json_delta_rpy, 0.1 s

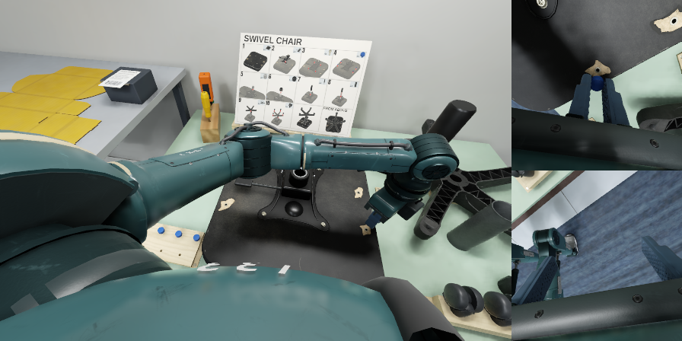R 267 -422 251, -1 0 -100, 0 -100 0, 110. L 459 -67 133, 0 1 -100, 91 -42 -1, 16. Base. Head 32 48. Camera 96 41 586, 57 35 -74, 52 -85 0

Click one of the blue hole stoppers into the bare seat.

{"left": {"position": {"x": 0.3, "y": 0.0, "z": -0.4}, "grip": 0.00}}
